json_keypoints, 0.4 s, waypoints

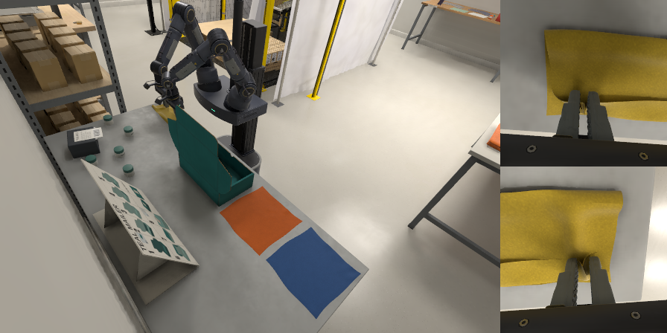R 416 -86 15, -5 0 -100, 0 -100 0, 12. L 429 72 24, -14 0 -99, 0 -100 0, 8. Base. Camera 1037 1215 885, -53 -49 -69, -74 67 10
{"right": {"points": [422.3, -85.5, 134.7, 415.9, -69.5, 14.9, 416.0, -101.8, 14.9]}, "left": {"points": [445.6, 71.9, 142.4, 428.7, 57.8, 23.7, 428.7, 85.5, 23.6]}, "base": [0.0, 0.0, 0.000]}

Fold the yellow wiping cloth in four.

{"right": {"points": [422.5, -85.0, 137.1, 416.0, -69.1, 17.3, 416.1, -101.0, 17.3]}, "left": {"points": [445.6, 71.9, 142.4, 428.7, 58.2, 23.6, 428.7, 85.0, 23.6]}, "base": [-0.1, 0.1, 0.000]}
